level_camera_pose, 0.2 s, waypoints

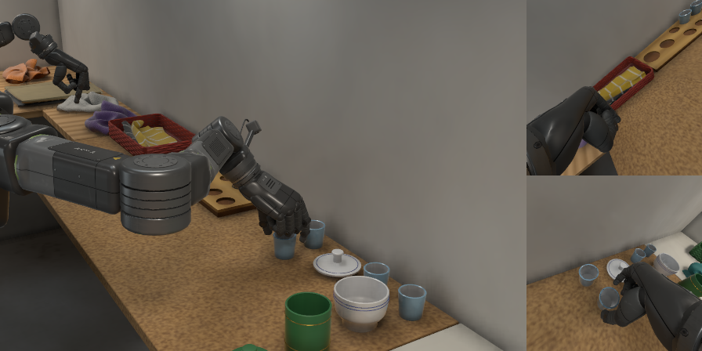R 42 551 1153, 11 97 23, 90 0 -44, 37, tips 15 11 125, 15 82 126, 6 44 74, -10 40 66, -22 39 59. L -505 450 1772, 4 99 -10, -94 0 -34, 0, tips 21 -44 81, 17 -48 125, 6 -43 74, -10 -40 66, -22 -39 60. Base. Camera 602, 0 35 94, 100 0 0
R511638538511597523590500456037t500500500i500500500m500500500r500500500l500500500 L374613693504599490406500466000t500500500i500500500m500500500r500500500l500500500 B500500500

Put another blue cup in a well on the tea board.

R510641539512597523590500456038 L374612693
